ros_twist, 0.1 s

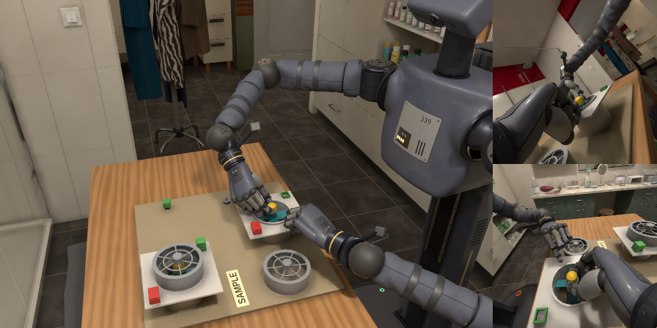R 466 -87 95, -57 29 -77, 45 89 0, 7, tips 15 32 124, 17 64 125, 6 43 71, -10 40 63, -21 39 57. L 436 -14 83, 26 -72 -64, -22 60 -77, 0, tips 21 -44 80, 17 -48 125, 6 -44 74, -10 -40 66, -22 -39 60. Base. Camera 837 703 757, -31 -80 -52, -93 37 -2

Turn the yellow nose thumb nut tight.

right_twist: {linear: {x: -0.004, y: -0.002, z: 0.000}, angular: {x: 0.01, y: 0.00, z: -0.63}}
right_gripper: {position: 0.000}
right_thumb: {thumb_x: 0.000, thumb_y: 0.000, thumb_z: 0.000}
right_index: {index_x: 0.000, index_y: 0.000, index_z: 0.000}
right_middle: {middle_x: 0.000, middle_y: 0.000, middle_z: 0.000}
right_ring: {ring_x: 0.000, ring_y: 0.000, ring_z: 0.000}
right_little: {little_x: -0.002, little_y: 0.001, little_z: -0.011}
left_twist: {linear: {x: 0.000, y: 0.000, z: 0.000}, angular: {x: 0.00, y: 0.00, z: 0.00}}
left_gripper: {position: 0.000}
left_thumb: {thumb_x: 0.000, thumb_y: 0.000, thumb_z: 0.000}
left_index: {index_x: 0.000, index_y: 0.000, index_z: 0.000}
left_middle: {middle_x: 0.000, middle_y: 0.000, middle_z: 0.000}
left_ring: {ring_x: 0.000, ring_y: 0.000, ring_z: 0.000}
left_little: {little_x: 0.000, little_y: 0.000, little_z: 0.000}
cmd_vel: {linear: {x: 0.000, y: 0.000}, angular: {z: 0.00}}
